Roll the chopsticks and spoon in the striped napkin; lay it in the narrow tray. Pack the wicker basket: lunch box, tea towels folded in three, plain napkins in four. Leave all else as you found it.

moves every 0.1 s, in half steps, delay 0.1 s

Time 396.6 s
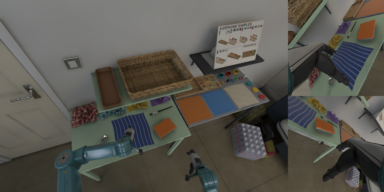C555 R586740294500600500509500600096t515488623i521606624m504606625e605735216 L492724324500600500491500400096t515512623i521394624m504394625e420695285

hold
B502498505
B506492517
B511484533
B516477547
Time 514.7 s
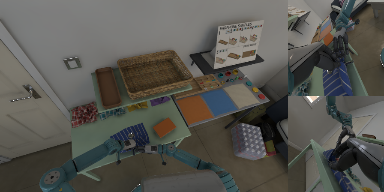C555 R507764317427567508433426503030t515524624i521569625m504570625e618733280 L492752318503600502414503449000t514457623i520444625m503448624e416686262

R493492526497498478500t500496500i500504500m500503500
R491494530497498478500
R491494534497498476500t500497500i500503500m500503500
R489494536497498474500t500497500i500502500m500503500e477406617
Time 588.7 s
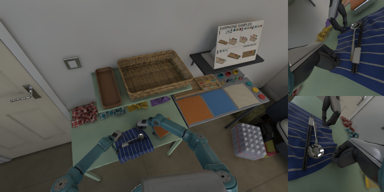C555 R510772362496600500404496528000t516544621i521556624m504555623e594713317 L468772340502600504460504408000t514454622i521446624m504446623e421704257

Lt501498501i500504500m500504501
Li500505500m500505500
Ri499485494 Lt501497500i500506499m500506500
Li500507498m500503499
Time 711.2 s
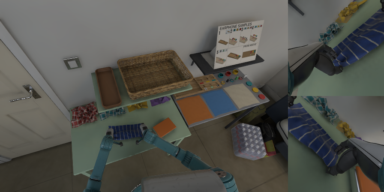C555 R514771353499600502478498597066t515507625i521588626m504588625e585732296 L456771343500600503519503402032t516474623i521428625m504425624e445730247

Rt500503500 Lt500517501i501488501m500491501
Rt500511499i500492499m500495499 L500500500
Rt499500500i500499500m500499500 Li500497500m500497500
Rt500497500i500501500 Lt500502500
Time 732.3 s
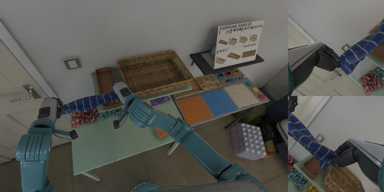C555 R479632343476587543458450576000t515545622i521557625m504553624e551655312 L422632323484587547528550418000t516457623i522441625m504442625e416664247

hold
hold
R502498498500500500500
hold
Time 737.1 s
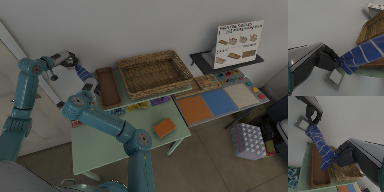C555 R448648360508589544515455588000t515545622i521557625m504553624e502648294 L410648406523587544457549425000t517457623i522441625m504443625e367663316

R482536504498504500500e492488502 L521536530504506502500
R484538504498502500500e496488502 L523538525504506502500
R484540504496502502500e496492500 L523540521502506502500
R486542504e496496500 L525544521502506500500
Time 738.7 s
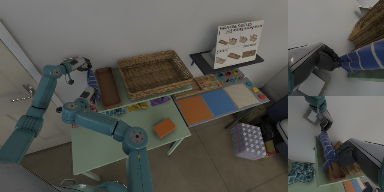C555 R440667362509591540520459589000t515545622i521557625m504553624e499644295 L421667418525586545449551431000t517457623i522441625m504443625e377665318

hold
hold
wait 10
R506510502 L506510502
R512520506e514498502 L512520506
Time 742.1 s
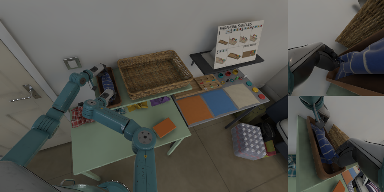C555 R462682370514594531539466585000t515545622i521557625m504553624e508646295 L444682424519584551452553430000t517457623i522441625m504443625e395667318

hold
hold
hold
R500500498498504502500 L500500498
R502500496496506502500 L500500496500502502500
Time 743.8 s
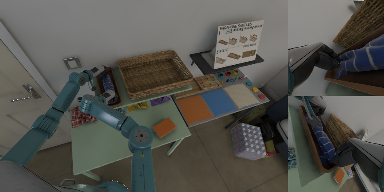C555 R463683366511598516555481581000t515545622i521557625m504553624e505642295 L444683421518586547448549430000t517457623i522441625m504443625e394667318

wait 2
R502500502t502513494i499486494 Lt500487495i499511496m500505498
R502498504t501504498i500492497m500501500 Lt500489496i499510497m500504498
R504498506t500493501i500500499m500505501 Lt499494498i499508498m500503499
R502498506t500490503i501502500m500506502 Lt498503500i500503499m500500499
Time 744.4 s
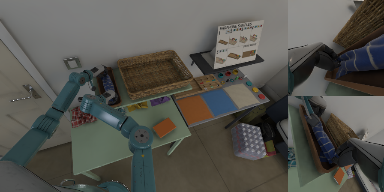C555 R464683366511598515555481582000t515545622i521557625m504553624e505642295 L444683421518586547448549430000t517457623i521441625m504443625e394667318

R502498506t500486503i500506501m500509502 Lt498510501i500497500m500496500
R502498504t500491502i500505501m500505501 L500502500t498508501i500498500m500498500
R504500504t500493500i500505500m500505500 Lt499511501i500493500m500494501
R504500504t500499500i500501500m500501500 Lt500505500i500497500m500497500
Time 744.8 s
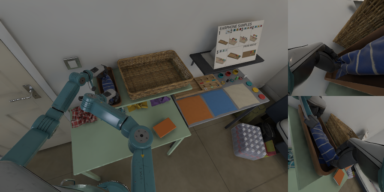C555 R464682367511598516555481582014t515532625i521561626m504562626e505642295 L444683421518586547448549430010t515465624i521440625m504440625e394667318

R504498504t500496500i500504500m500504500 Lt500506500i500494500m500494500
R502496506t500498500i500502500m500502500 Lt500502500i500498500m500497500
R502492506t500496500i500505500m500504500 L498492498t500504500i500496500m500496500
R498484504t500499500i500502500m500501500 L498484496
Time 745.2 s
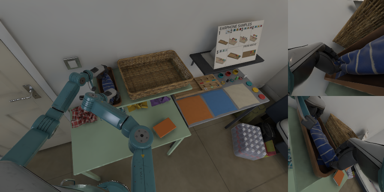C555 R465682368511598516555481581021t515528625i521565625m504565626e505642295 L444683421518586547448549430022t515471624i521435625m504435625e394667318

R496472502t500497500i500503500m500503500e496476500 L496474496t500504500i500497500m500497500
R496462502t500498500e496464500 L496466494i500497500m500497500
R500456500502496500500t500497500i500503500m500503500e506464502 L492458488498500500500
R506452496504492500500i500501500 L490456482496498500500t500503500i500497500m500498500
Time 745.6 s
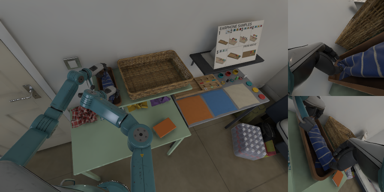C555 R464676369511598516555481582027t515526625i521568625m504568626e504637296 L443678420518586547448549430029t515475624i521431625m504431625e393666318

R514450488504486498500t500497500i500502500m500502500 L485454476496496498500
R522450481506480496500t500498500e562468495 L481454470494494496500i500498500m500498500
R527452473508472496500t500498500i500503500m500502500e580464490 L479454462492492496500t501502500
R531454467510468496500i500502500e586472486 L477454461490492496500t501502500i500498500m500498500
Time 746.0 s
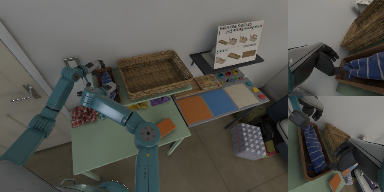C555 R467666367511597520546477586032t515523624i521570625m504570626e512631295 L440669415518588545450547427034t515477624i521429625m504429625e389667318

R533456467510468496500t500498500i500502500m500502500 L477458459490492494500
R531460469510468496500m500502500 L477462463490490494500t500502500i500498500m500498500
R525466473508474498500t500497500i500502500m500503500 L481470468492492496500m500498500
R520476480506480498500 L487476476494494496500
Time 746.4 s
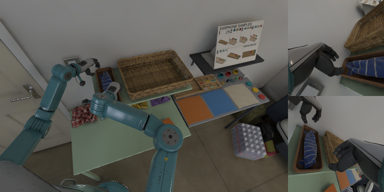C555 R473657360508595530524469592036t515521624i521573626m504573626e530626291 L435660407518590540457544421037t515479624i521427625m504427625e385668318

R512486490504488500500 L492488486
hold
hold
hold
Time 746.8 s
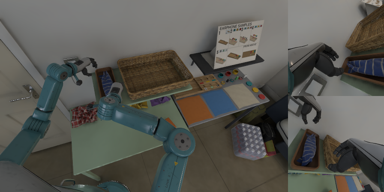C555 R476653358505594534514465593040t515519624i521574626m504575626e537626288 L433656403519591538460542419039t515480624i521426625m504426625e384667318

B500499501
B501494505
B504486512
B507476521
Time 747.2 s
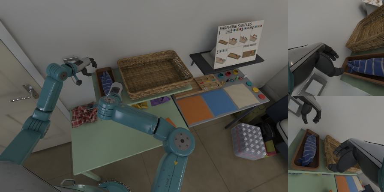C555 R476653358505594534514466593040t515519624i521574626m504575626e538626289 L433656403518591538461542418039t515480624i521426625m504426625e384667317

B509467530
B512458537
B514451544
B516446550
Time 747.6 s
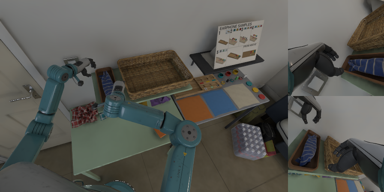C555 R479653360502594534506466594040t515519624i521574626m504575626e546626297 L432656402515591540468543415039t515480624i521426625m504426625e391667312

B518441554
B519438556
B520436558
B520436558
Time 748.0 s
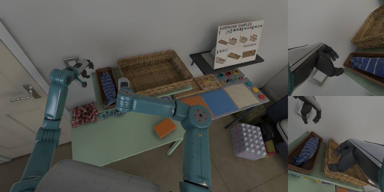C555 R483653366497594534491466593040t515519624i521574626m504575626e559626315 L430656399509590542482543411039t515480624i521426625m504426625e404667304

B519438557
B518441554
B517445550
B515451544
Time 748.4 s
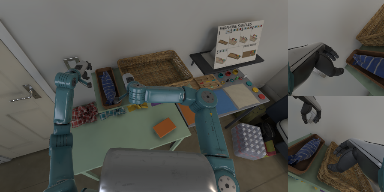C555 R486653373491594533475466590040t515519624i521574626m504575626e571626336 L429656397501591543498543410039t515480624i521426625m504426625e419667298

B512458538
B510466531
B507475523
B504485514
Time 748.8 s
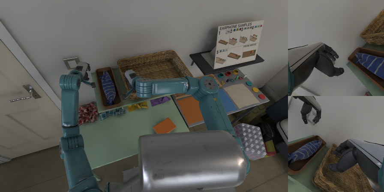C555 R488653378487594532464466587040t515519624i521574626m504575626e576626351 L428656395496591542508542410039t515480624i521426625m504426625e430667296

B501494506
hold
hold
hold
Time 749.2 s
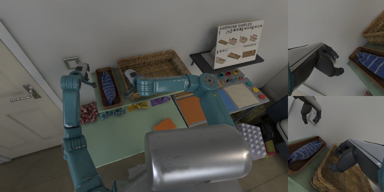C555 R488653379486594531462466586040t515519624i521574626m504575626e577626355 L427656394495591542511542410039t515480624i521426625m504426625e432667295

hold
R512502484496500498500t500498500i500502500m500502500 L494502486498500500500
R521504463490498496500 L483502468496500500500
R531508445486496492500t501494500i500506500m500505500 L473502453494500498500
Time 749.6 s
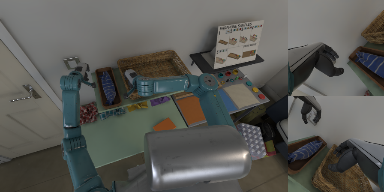C555 R489653378486594530462467586041t515519624i521575626m504575626e577626354 L427657393495591542511542410039t515480624i521426625m504426625e432668295

R536510435482496490500t501498500i500502500m500501500 L469504445494500498500
R540512433480496490500t500494500i500506500m500506500e520494502 L467506437492500498500
R540514435482496490500t500498500i500501500m500502500 L464508433490500498500
R539516447484496490500t500493500i500507500m500507500 L466506433492500500500
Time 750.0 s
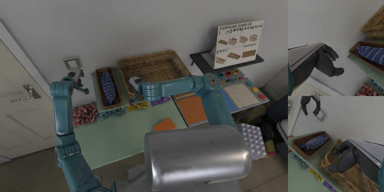C555 R497655365491598518458479588049t515515624i521579626m504579626e581625355 L421657382496593538511538408040t515480624i521426625m504426625e426670288

R535522463486496492500t500498500i500502500m500501500 L471508437492500500500
R532532481490496494500t500494500i500506500m500506500 L477510445492500498500
R532542495494498496500t500498500i500502500m500502500 L483510452492500498500
R532560501496496498500t500493500i500507500m500507500 L491514460494500498500
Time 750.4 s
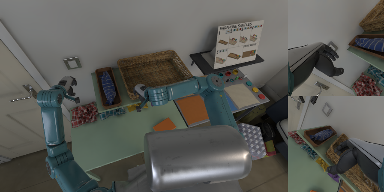C555 R504660356495599509454490588059t515510625i521584626m504584626e586627356 L414659368496594533512533406040t515480624i521426625m504426625e421672279

R534574505496496498500t500497500i500502500m500502500 L497522466494500500500
R538588507496496498500t500493500i500507500m500507500e550546499 L499532468
R540596509498496498500t500497500i500503500m500503500e550548495 L499540470496500498500
R540600509498496498500t500493500i500507500m500507500e550554491 L499550470496502498500
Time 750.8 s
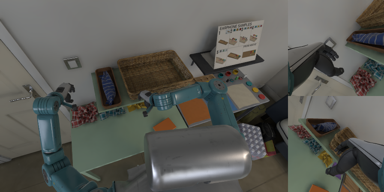C555 R512675357496600506452493587070t515504625i521590626m504590626e595636356 L413664360496596529511529405040t515480624i521426625m504426625e419676272

R540598509498496498500t500496500i500503500m500503500e550554487 L501558472496502500500
R542592507t500493500i500506500m500506500e552546485 L501566472496502500500
R544586505498496500500t500496500e550540481 L499570472
R544580505t500496500i500504500m500505500e552536479 L501574472496502500500
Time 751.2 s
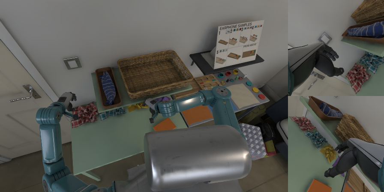C555 R520696359497600505449494586084t515497625i521596626m504596626e606647353 L413676354497596527511527404040t515480624i521426625m504426625e420682263

R546576507500498500500t500497500i500503500e551534477 L501578472
R552576507502498502500e555530473 L501580474496502498500
R556576505504498502500t500498500m501502500 L501580476496502498500
R558576503504498502500 L501580478496502500500
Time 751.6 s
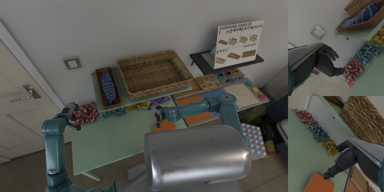C555 R530713360497600505448494585094t515492624i522602626m504600626e617654348 L413692348498597525509525404040t515480624i521426625m504426625e423690252

R560576503504498502500i500502499m500502499 L501580478
R560574503504496502500 L502576480498502500500
R558570503504496502500t500499500i500503499m500502500 L502570482
R556566503504498504500m500502500e537510467 L502566484498502500500
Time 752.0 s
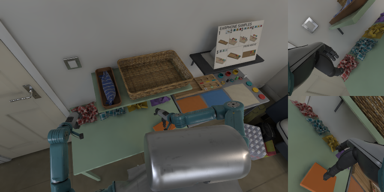C555 R543729360495600508446491584095t515491624i521600626m504602625e629660340 L414709343498597523508523403040t515480624i521426625m504426625e427695243

R552560503t500497499i500505498m500502500 L502562486
R544552503504500502500 L502552488498500500500
R538546501504500502500i500504499m500502500 L502544488498500500500
R530534501502498502500 L502534492
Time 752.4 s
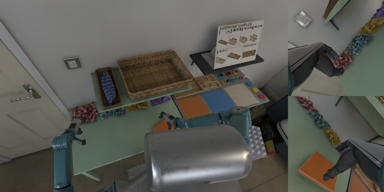C555 R554742361493599510445488583096t515489623i521601626m504605625e635662334 L414722340498598522507522403040t515480624i521426625m504426625e431697238

R522524501 L502524494
R510512502i500503499 L500512496498500500500
R504504500
hold
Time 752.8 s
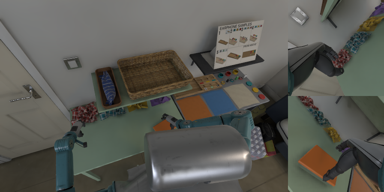C555 R559747361492599511444487582096t515488623i521604625m504606625e638664331 L414727338498598521507521402040t515480624i521426625m504426625e432698236

hold
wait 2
R498500500
hold
hold
